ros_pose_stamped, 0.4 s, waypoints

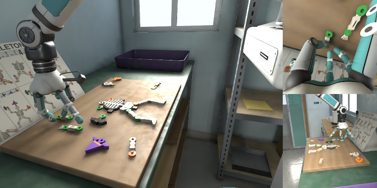R 710 159 48, 0 0 -100, 52 85 0, 23, tips 0 -19 146, 113 -36 129, 12 16 146, -12 16 147, -113 -37 129. Base. Camera 270 527 325, 33 -86 -39, -94 -35 -4
pose: {position: {x: 0.7103, y: 0.1585, z: 0.0481}, orientation: {x: 0.270, y: 0.963, z: -0.001, w: 0.003}}
gripper: {position: 0.0235}
thumb: {thumb_x: 0.0000, thumb_y: -0.0187, thumb_z: 0.1459}
index: {index_x: 0.1125, index_y: -0.0363, index_z: 0.1294}
middle: {middle_x: 0.0120, middle_y: 0.0162, middle_z: 0.1465}
ring: {ring_x: -0.0119, ring_y: 0.0165, ring_z: 0.1471}
little: {little_x: -0.1130, little_y: -0.0367, little_z: 0.1291}
base: {forward: 0.0000, left: 0.0000, turn_left: 0.000}

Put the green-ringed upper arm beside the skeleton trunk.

pose: {position: {x: 0.7044, y: 0.1495, z: 0.0589}, orientation: {x: 0.252, y: 0.968, z: -0.002, w: 0.001}}
gripper: {position: 0.0270}
thumb: {thumb_x: 0.0000, thumb_y: -0.0232, thumb_z: 0.1477}
index: {index_x: 0.1129, index_y: -0.0369, index_z: 0.1291}
middle: {middle_x: 0.0121, middle_y: 0.0163, middle_z: 0.1465}
ring: {ring_x: -0.0125, ring_y: 0.0166, ring_z: 0.1472}
little: {little_x: -0.1130, little_y: -0.0366, little_z: 0.1285}
